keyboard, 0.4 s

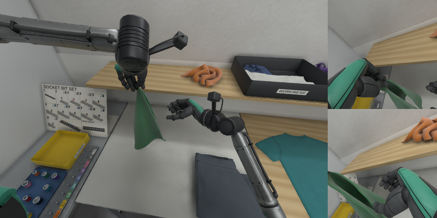R 25 356 376, -90 41 12, 13 1 99, 41, tips 15 19 124, 21 75 126, 4 75 125, -13 75 122, -27 77 109. L -75 239 373, 2 98 20, 42 17 -89, 0, tips 13 -57 117, 21 -45 122, 2 -56 126, -12 -48 122, -28 -51 109. Base. Head 8 42. Camera 1494, 0 67 74, 100 0 0

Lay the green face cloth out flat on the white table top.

R> a42 r18 w17
